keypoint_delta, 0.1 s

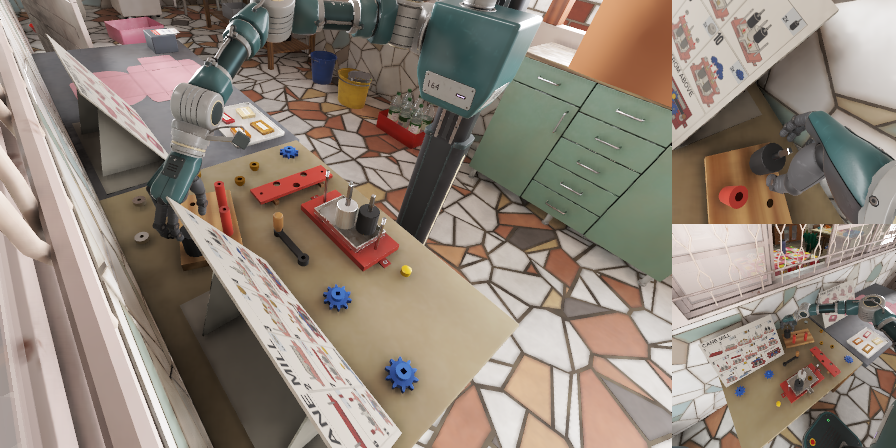R -244 486 459, 0 100 -1, -37 -1 -93, 62, tips 15 8 124, 24 85 125, 6 86 126, -10 40 66, -22 39 59. Base. Camera 592, 8 71 70, 99 -11 0

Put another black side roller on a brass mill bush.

R501500501500500505497499496t500499500i500500500m500500500r500500499l500500500 B500500500
